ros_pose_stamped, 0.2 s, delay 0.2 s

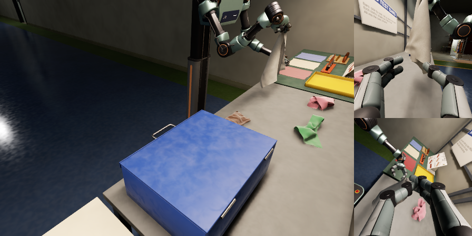R 503 -32 1244, 4 89 -46, 79 26 56, 0, tips 0 2 143, 12 0 146, -12 4 148. L 485 151 1003, 25 -96 14, -97 -26 0, 40, tips 0 29 145, 12 -28 146, -12 -29 146. Base. Camera 896 -1427 1458, -56 63 -54, 75 66 0
right_pose: {position: {x: 0.5031, y: -0.0317, z: 1.2443}, orientation: {x: -0.383, y: -0.763, z: -0.475, w: 0.213}}
right_gripper: {position: 0.0000}
right_thumb: {thumb_x: 0.0000, thumb_y: 0.0018, thumb_z: 0.1425}
right_index: {index_x: 0.0115, index_y: 0.0003, index_z: 0.1459}
right_middle: {middle_x: -0.0115, middle_y: 0.0044, middle_z: 0.1482}
left_pose: {position: {x: 0.4849, y: 0.1509, z: 1.0035}, orientation: {x: 0.520, y: -0.401, z: 0.598, w: 0.460}}
left_gripper: {position: 0.0403}
left_thumb: {thumb_x: 0.0000, thumb_y: 0.0290, thumb_z: 0.1453}
left_index: {index_x: 0.0115, index_y: -0.0282, index_z: 0.1463}
left_middle: {middle_x: -0.0115, middle_y: -0.0285, middle_z: 0.1463}
base: {forward: 0.0000, left: 0.0000, turn_left: 0.000}

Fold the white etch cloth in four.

right_pose: {position: {x: 0.5017, y: -0.0337, z: 1.2446}, orientation: {x: -0.311, y: -0.798, z: -0.492, w: 0.153}}
right_thumb: {thumb_x: 0.0000, thumb_y: 0.0250, thumb_z: 0.1257}
right_index: {index_x: 0.0115, index_y: -0.0213, index_z: 0.1320}
right_middle: {middle_x: -0.0115, middle_y: -0.0227, middle_z: 0.1312}
left_pose: {position: {x: 0.4848, y: 0.1509, z: 1.0034}, orientation: {x: 0.520, y: -0.401, z: 0.598, w: 0.460}}
left_gripper: {position: 0.0402}
left_thumb: {thumb_x: 0.0000, thumb_y: 0.0296, thumb_z: 0.1452}
left_index: {index_x: 0.0115, index_y: -0.0285, index_z: 0.1464}
left_middle: {middle_x: -0.0115, middle_y: -0.0282, middle_z: 0.1462}
base: {forward: 0.0002, left: 0.0000, turn_left: 0.000}
